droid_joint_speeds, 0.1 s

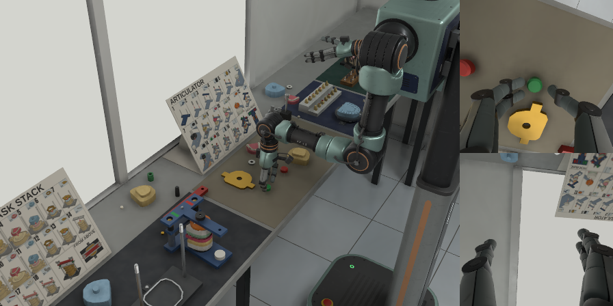R joints -30 9 138 0 -32 -89, 474 -245 1134, 97 4 -25, -7 99 -12, 126, tips 0 -75 146, 12 74 147, -12 74 147. L joints -5 -2 96 -2 -91 -77, 391 226 836, 0 0 -100, -23 97 0, 36, tips 0 27 146, 12 -26 146, -12 -26 146. Torso joints 867. Base. Camera -319 1482 2019, 46 -66 -59, -82 -57 0

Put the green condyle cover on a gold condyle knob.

[0.00, 0.00, 0.00, 0.00, 0.00, 0.00, 0.00, 0.000, 0.000, 0.000, 0.000, 0.000, 0.000, 0.000, 0.000, 0.000, 0.02, 0.05, -0.19, 0.11, 0.19, 0.01, 0.72, 0.000, 0.000, 0.000, 0.000, 0.000, 0.000, 0.000, 0.000, 0.000, 0.000, 0.000, 0.000, 0.00]
